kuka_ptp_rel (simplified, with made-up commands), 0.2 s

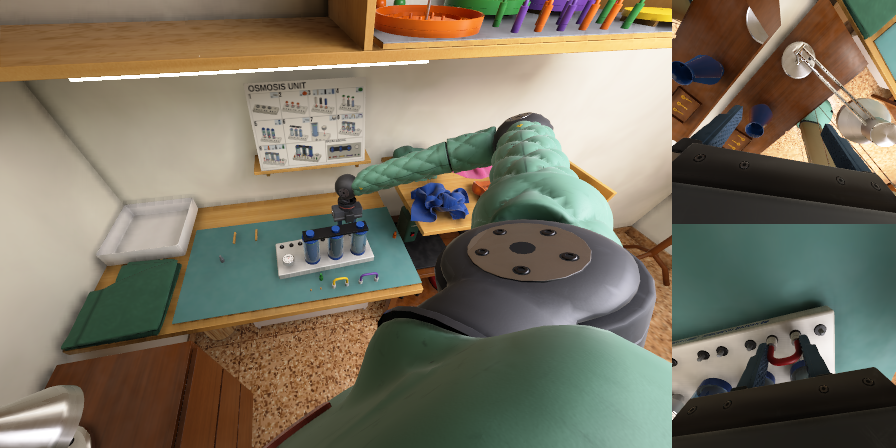R joints 62 75 -96 102 -101 63 58, 594 -558 75, -8 4 -100, -49 -87 0, 43. L joints 26 105 -21 134 104 -85 37, 471 493 514, 0 0 -100, 0 -100 0, 110. Torso joints 919. Base. Head -43 46. Camera 119 -56 839, 50 -47 -73, -68 -73 0

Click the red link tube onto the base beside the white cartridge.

R: GRIP(36.0)
L: PTP_REL {A1 0.05, A2 0.08, A3 -0.08, A4 0.05, A5 0.02, A6 0.08, A7 -0.01}
